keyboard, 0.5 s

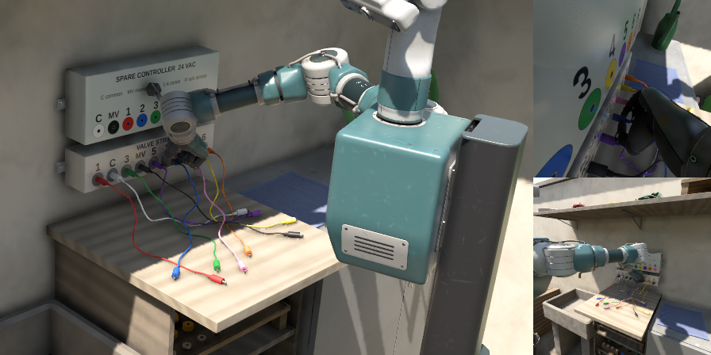R -145 762 1874, -38 89 25, 67 8 74, 1, tips 16 36 106, 18 58 108, 6 45 63, -10 43 55, -22 42 51. Base. Camera 864, 3 38 92, 100 -9 0

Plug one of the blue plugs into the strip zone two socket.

> d2 f1 s2 x1
